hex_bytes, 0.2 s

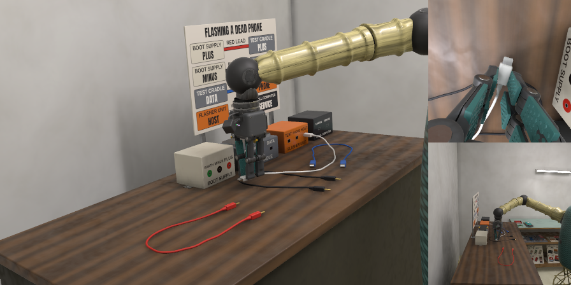R 62 356 1154, 1 100 1, -55 0 84, 16. Base. Camera 400, -2 24 97, 100 8 0

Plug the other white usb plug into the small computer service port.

76982F6D67FE8068B8FFE800800800
